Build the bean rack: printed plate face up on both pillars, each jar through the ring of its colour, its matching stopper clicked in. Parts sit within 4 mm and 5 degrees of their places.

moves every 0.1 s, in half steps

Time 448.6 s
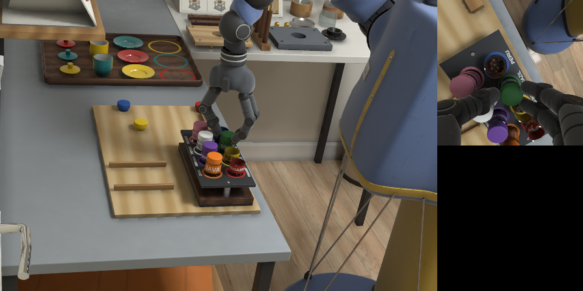C529 R535701640507600498595493468031t500473675i515526677m485527678e526578745

R470456521t500498500i500503500m500503500
R446464538t500498501i500503500
R426476553t500497501m500502500
R415492560e506500553
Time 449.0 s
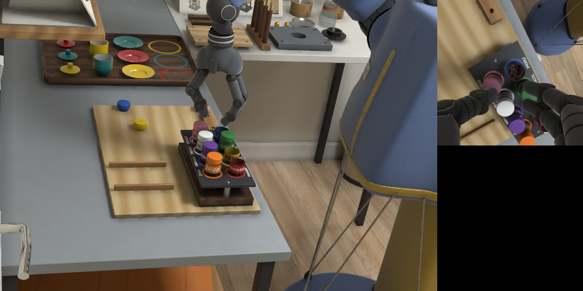C529 R524694648507600497595493468037t500470676i515529677m485530678e528575755

R414498559e505502548
R417506558e500508542
R417512558e496512537
R417522558
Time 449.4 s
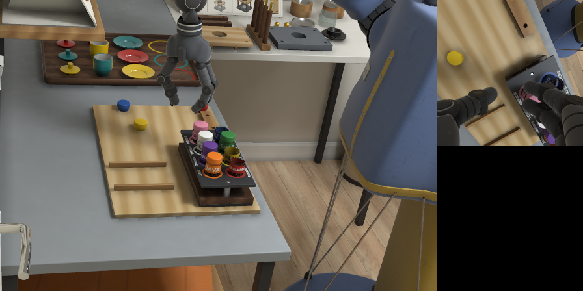C529 R506696661508600497594492468039t500469676i515530677m485530678e529576764

R421528556
R422538555
R427544551
R436550545e484530513
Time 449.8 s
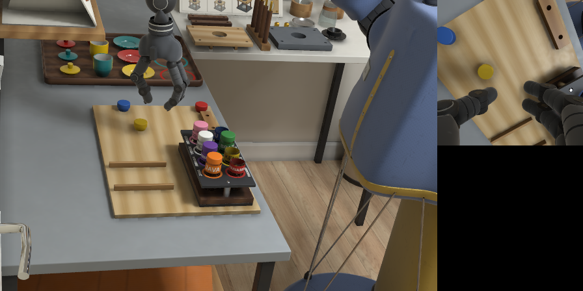C529 R489703673508600497594492468039t500469676i515530677m485530678e526582770

R446552538
R461544527
R476534517
R490518507
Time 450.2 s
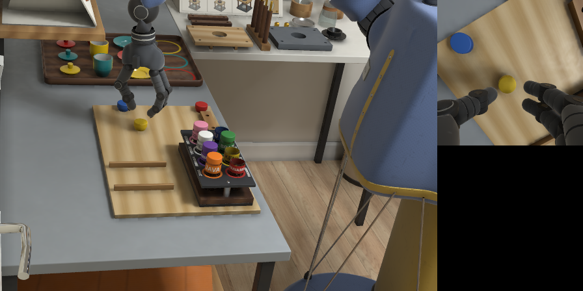C529 R480713680508600497594492468039t500469676i515530677m485530678e523588772

hold
hold
hold
R501516498
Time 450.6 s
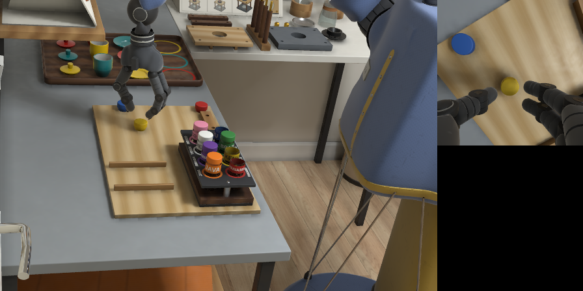C529 R479714680507600498595493468039t500469676i515530677m485530678e523588772

R501536498500498500500
R504544498
R504538498t500503500i500497500m500496500
R503522500t500504500m500495500e492514494
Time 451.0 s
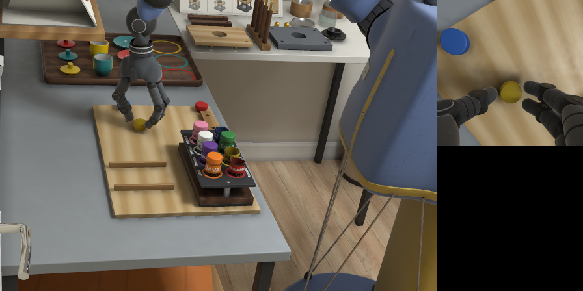C529 R479722680507600498595492469038t500469676i515530677m485530678e520593772

R503510500t500504500i500496500
Rt500504500i500496500m500495500
Rt500504500m500495500
Rt500504500i500496500
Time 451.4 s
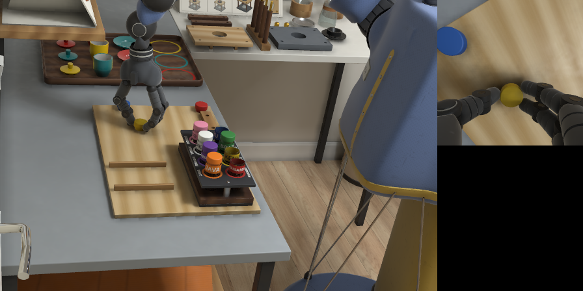C529 R480724680507600498595493469029t500473676i515526677m485525678e520594772

Rt500499500m500501500
Ri500496501m500501500
Rt500504499i500499500m500496499
Rt500510497i500496499m500492498
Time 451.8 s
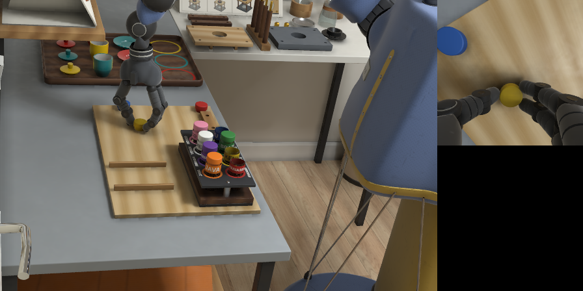C529 R480724680507600498595493469028t500473676i515523678m485525678e520594772

Ri500498498m500493498
Ri500495498m500493498
R502498497t500510497i500494498m500491497
Ri500493498
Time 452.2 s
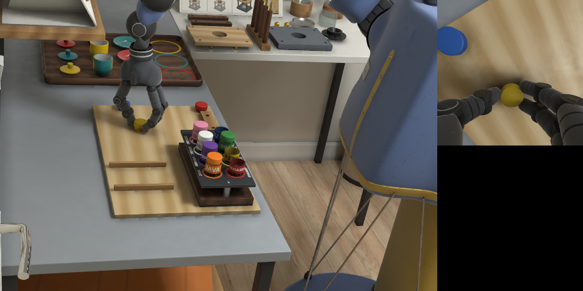C529 R480724680507600498595493469025t500475676i515523677m485524678e520594772

Rt500511497m500490497
Ri500493498
R501494498t500511496
R501482498i500492498
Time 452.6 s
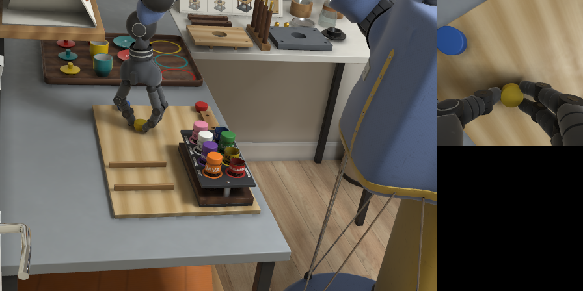C529 R480724680507600498595493469025t500476676i515523677m485523678e520594771

R506466495t500512496m500489497
R520450482i500492497
R536438470
R551436456e516464477
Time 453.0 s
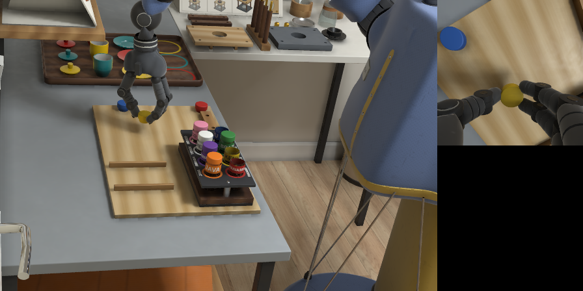C529 R483715677507600497595493469025t500476676i515523677m485523678e523589771

R561440445
R567442440t500513495i500491497m500488496
R569446438t500514495i500490497m500487496
R570450440
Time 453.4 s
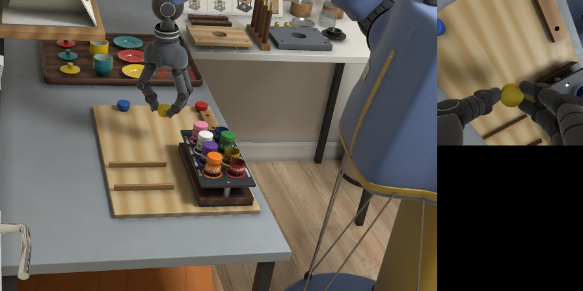C529 R494704667506600498595493469024t500476676i515523677m485523678e526581765

R571456438e511474461
R574460435
R575464433
R578472433
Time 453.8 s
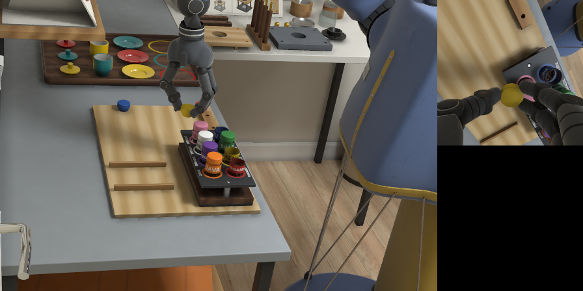C529 R511695652506600498595493469024t500476676i515523677m485523678e528576756

R578478433
R579488431e502494442
R579496431e501496440
R572506436
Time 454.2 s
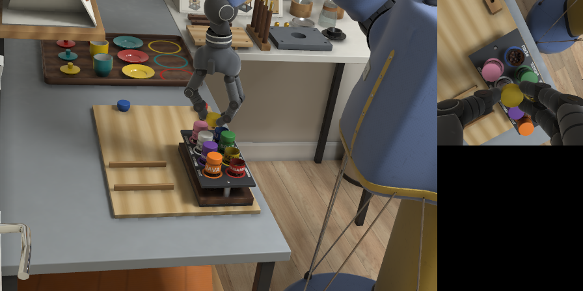C529 R527692637506600498595493469024t500476676i515523677m485523678e529573744

R565516443
R550520457
R533520472
R519510484
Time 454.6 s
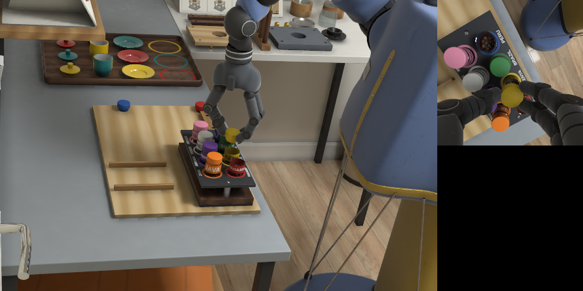C529 R537696628507600498595493469024t500476676i515523677m485523678e528576734

hold
hold
hold
R501512498
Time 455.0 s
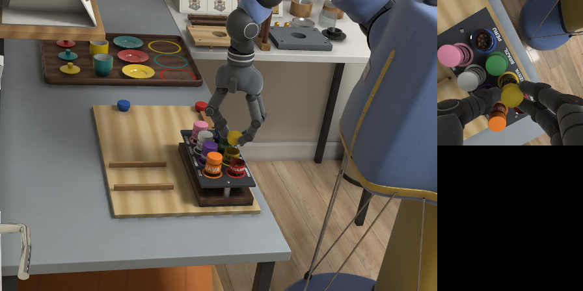C529 R538696628507600498595493469024t500476676i515523677m485523678e527576734

R500524500
R500528500
R503524500
R503522500
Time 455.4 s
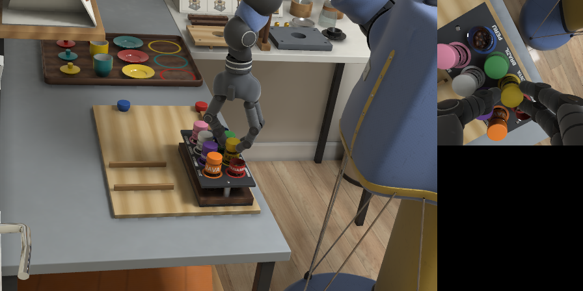C529 R538702628507600498595493469024t500476676i515523677m485523678e525580733

R503522500e495510494
R503520500
R503522500
R503522500
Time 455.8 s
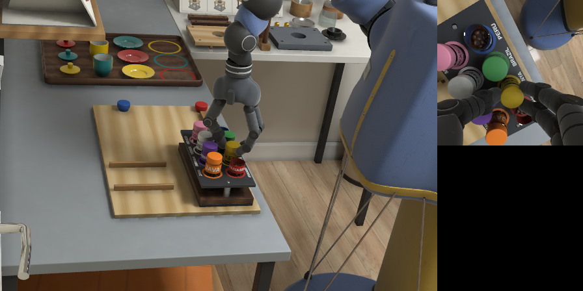C529 R538704628507600497595493469024t500477675i515523677m485523678e525581733

hold
hold
R503508500t500507498i500495499m500493498
R503500500t500499500i500499500m500499500
R503498500t500498500i500501500m500501500
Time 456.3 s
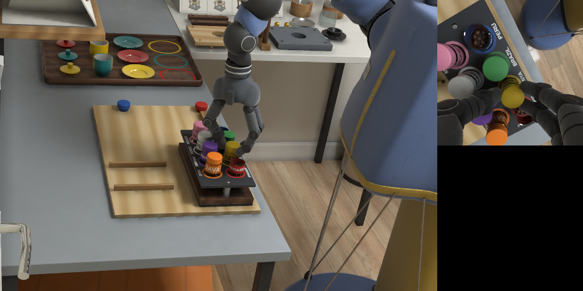C529 R538704628507600497595493469025t500476675i515524677m485524678e525581733

R503494500t500497500i500502500m500502500
R503484500t500497500i500504500m500504500
R502470501t500496500i500505500m500505500
R490458510t500495501
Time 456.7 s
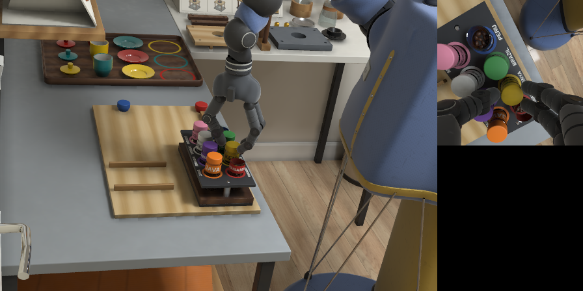C529 R538702628507600498595493469031t500473675i515526677m485527678e526579734

R478452524500498500500
R455464546500496500500e512480553
R438482564i500501501e506488563
R428496574502498501500t500499500e502498570
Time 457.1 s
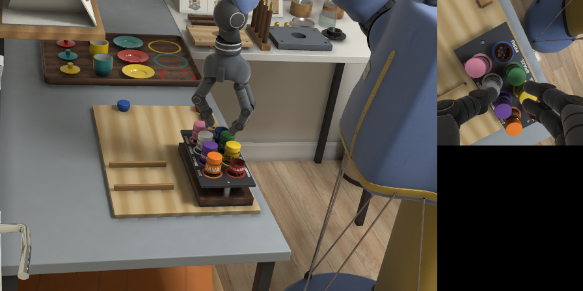C529 R531694635507600498595493471039t500469676i515530677m485530678e528575744

R427502575502496501500e500504566
R428506574502496501500e499506563
R428508574502496501500e499508560
R429510575502496501500e499510556
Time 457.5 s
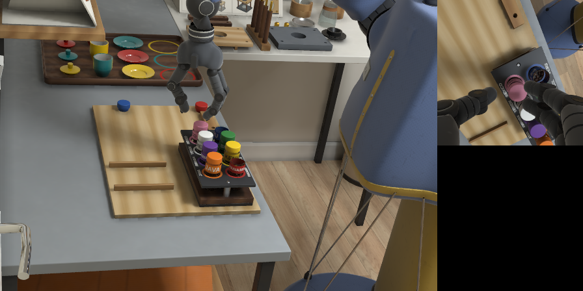C529 R515695651507600498596493473040t500468676i515531678m485530678e528576758

R429512575502496501500e501512554
R429516575e501512550
R429518575502496501500e499514546
R428518574e499514543
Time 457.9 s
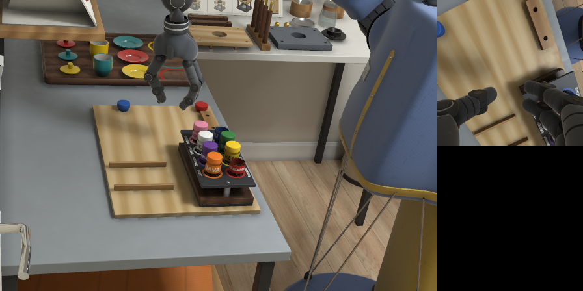C529 R498699670507600498597492476040t500468676i515530678m485530678e529578770

R429520572502496501500e498516538
R431524573502496501500e496520537
R432526572e496520534
R432528572500498503500e495520531
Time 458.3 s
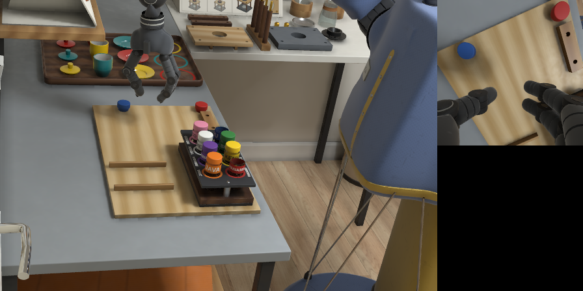C529 R483704686508600498597492478040t500468676i515530678m485530678e529582778

R433530570500496503500
R436532565500496503500
R444532558502496501500
R459526544
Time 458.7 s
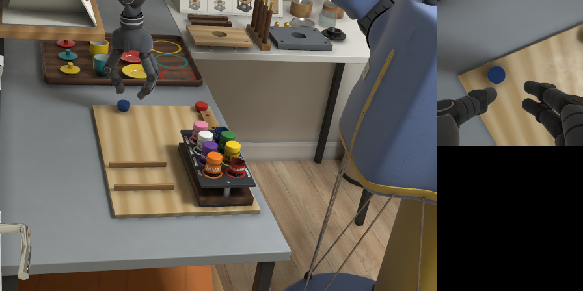C529 R470712700508600498598492481040t500468676i515530678m485530678e527586783

R472518529
R487508515500498503500
hold
hold
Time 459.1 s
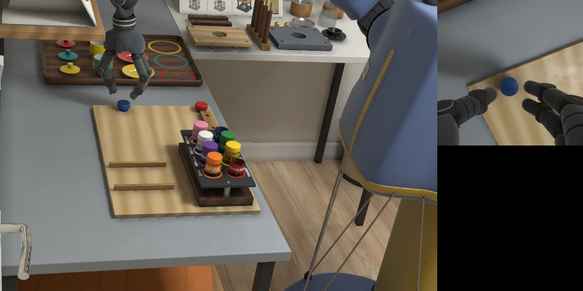C529 R465714705507600498598493483040t500468676i515530678m485530678e527588784

hold
R501516496
R501536496
R501544498e479542502
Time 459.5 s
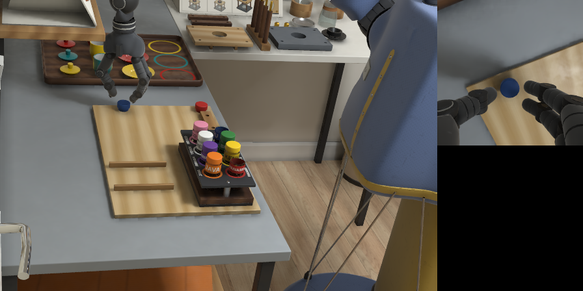C529 R465718704507600499598493483040t500468676i515530678m485530678e525590784

R501536498t500504500i500495500m500496500e479550509
R503522500i500494500m500495500e483540510
R503512500t500504500i500494500m500495500
Rt500504500i500494500m500495500
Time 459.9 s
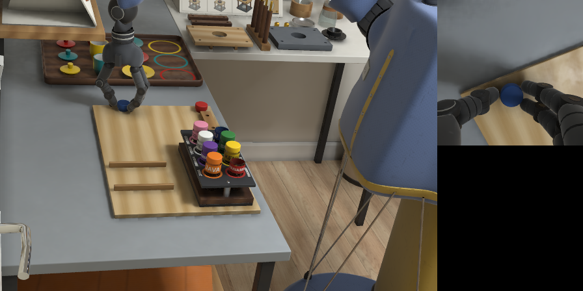C529 R465724705507600498598493483031t500472676i515525678m485526678e522597786

Rt500504500i500494500m500495500
Rt500504500i500494500m500495500
Rt500501500i500498500m500499500
Rt500506498i500495498m500496498
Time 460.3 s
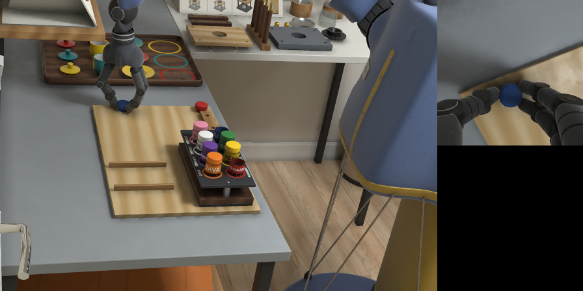C529 R465724704507600498598493483027t500473677i515522679m485523679e522597786

Rt500512496i500490496m500491497
Rt500516494i500487495m500488496
hold
R502494497t500516494
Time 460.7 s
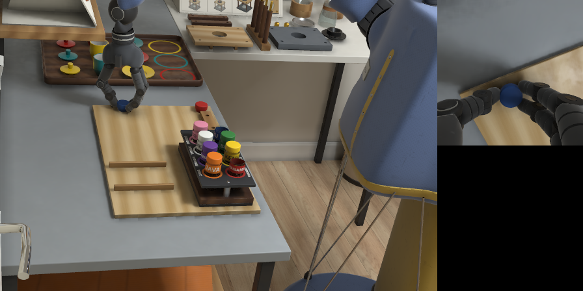C529 R465724704507600498598493483024t500475676i515521678m485522678e522597786

R504480498502498501500
R509464494502492501500
R528454478500480500500
R547452462500470500500
